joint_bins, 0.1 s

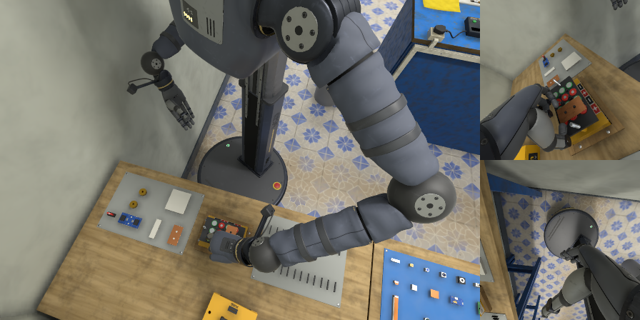R joints -45 9 0 122 39 -75 95, 175 -112 71, 9 92 -37, -8 -36 -93, 96, tips 15 -12 123, 21 106 124, 4 106 125, -13 107 122, -28 104 102. L joints 16 65 -56 98 93 -31 -58, 379 289 66, 0 0 -100, -43 90 0, 21, tips 17 -22 107, 17 -71 108, 6 -44 69, -10 -41 61, -21 -40 55. Torso joints 875. Base. Camera 424 392 847, -31 -30 -90, -68 73 -1

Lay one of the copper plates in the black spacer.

128 128 128 128 128 128 128 255 128 128 128 128 128 128 128 128 128 128 128 128 128 128 128 133 127 128 133 119 124 141 55 128 128 128 128 128 128 128 128 130 128 128 129 128 128 129 128 128 128 128
